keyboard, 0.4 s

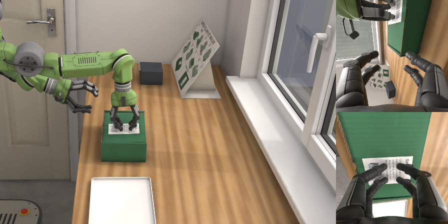R -99 859 1508, 9 100 0, 99 -9 8, 19, tips 19 -17 146, 18 18 146, -18 18 147, -18 -17 146. L -243 825 1624, 94 35 8, -34 94 -3, 59, tips 18 38 146, 18 -38 147, -18 -37 146, -18 38 147. Base. Camera 954, 3 47 88, 100 -7 0

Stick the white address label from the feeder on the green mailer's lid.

R> a16 s1 z9
